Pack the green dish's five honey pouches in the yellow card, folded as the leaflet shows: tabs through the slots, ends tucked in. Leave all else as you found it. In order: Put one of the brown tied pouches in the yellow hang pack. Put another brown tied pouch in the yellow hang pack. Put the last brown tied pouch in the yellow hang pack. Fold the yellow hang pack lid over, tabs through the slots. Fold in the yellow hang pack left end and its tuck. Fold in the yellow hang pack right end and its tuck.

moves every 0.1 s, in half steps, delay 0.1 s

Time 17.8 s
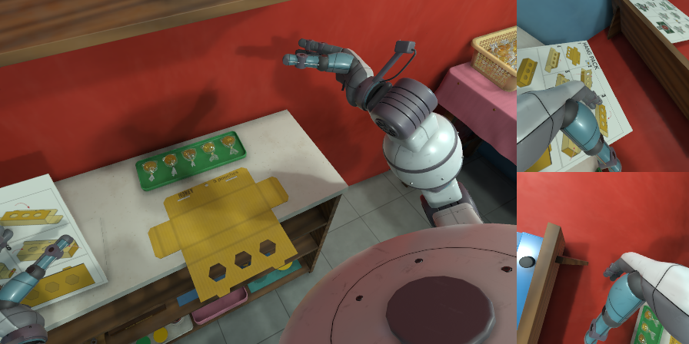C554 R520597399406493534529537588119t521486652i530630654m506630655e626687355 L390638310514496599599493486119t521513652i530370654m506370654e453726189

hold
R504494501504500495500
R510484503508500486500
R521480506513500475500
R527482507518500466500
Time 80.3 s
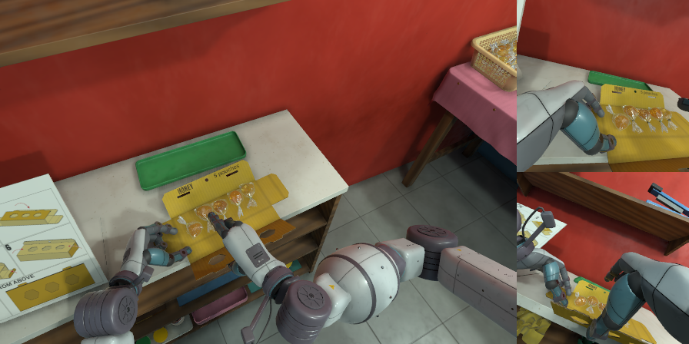C554 R480671320451571550466431564070t521496653i522619656m508554591e611698326 L445688332556569545561502420030t527477654i524409654m509445588e452694181

R506528482e516514489
R497510498500500500500t500501500m500500504
Rt500503500i500501499
Rt500504500i500497499 L503534502
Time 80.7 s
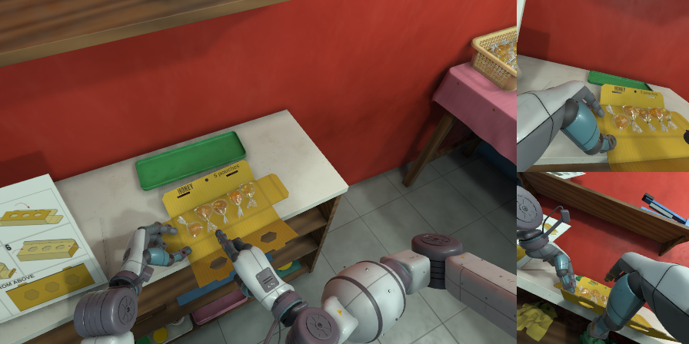C554 R482676316449568553468428562067t521498653i522618656m508554590e613700324 L445688332556569545561502420030t527477654i524409654m509445588e452694181

R498502503t500504500i500496498
Rt500501500i500506498m500500499
Rt500503500i500505499m500500497 L503532502
Rt500501500i500498500m501500500 L503510502
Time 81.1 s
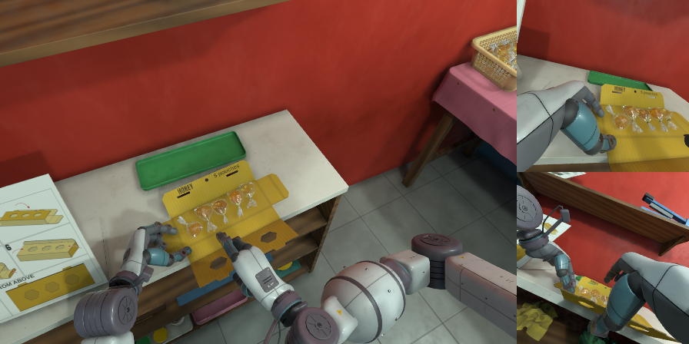C554 R482676316449568553468428562062t521502653i522615655m508554593e613700324 L445688332557569545561502420030t527477654i524409654m509445588e452694181

Ri500496500m500500501 L503484502
Ri500496500 L502470504
Rt500502500i499500500 L500468503t498501500i499499501m500500505
Ri500499500m500500498 L492480504
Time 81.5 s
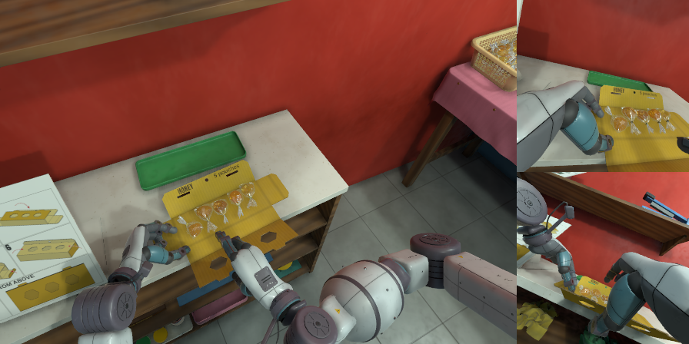C554 R481677317450568553468428562060t521503653i522614655m508554593e613700324 L446685332557570543560500420027t522475653i522410654m509445588e451692182

Rt500500499m500500501 L484490508t500501500m500500503
Rt500501500m501500500 L485498506
Rt500501500i500498500m500500498
Rt500499500i500499499m500500501
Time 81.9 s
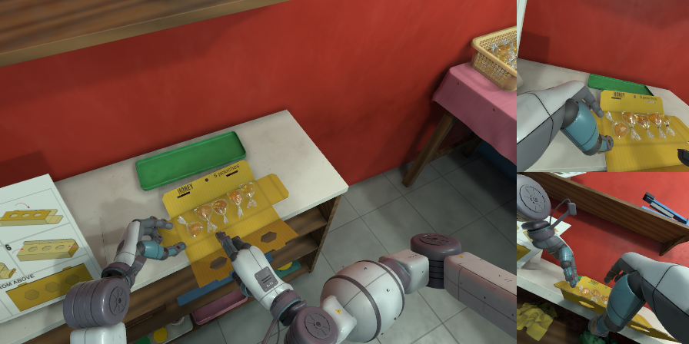C554 R482676316450568553468428562059t521505653i522613655m509554593e613700324 L444682333557570543560500420029t521476653i522408655m509446593e449691184

Rm500500501
R500500500i500501500
L494504501
L489506502499500502500
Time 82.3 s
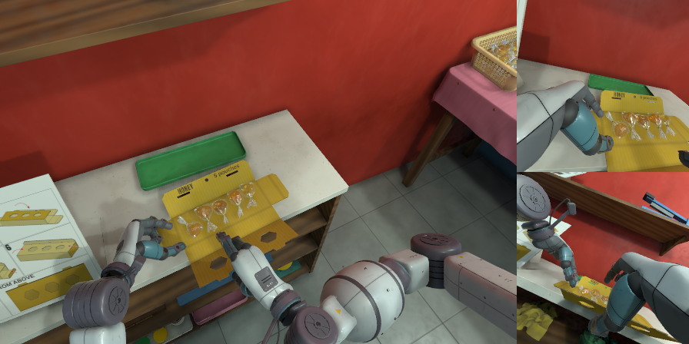C554 R482676316450568553468428562059t521504653i522613654m509554593e613700324 L443682333557570543560500420029t521476653i522408655m509446593e449691184

L478506509
L471506515500498500500
L468508519
L474510515
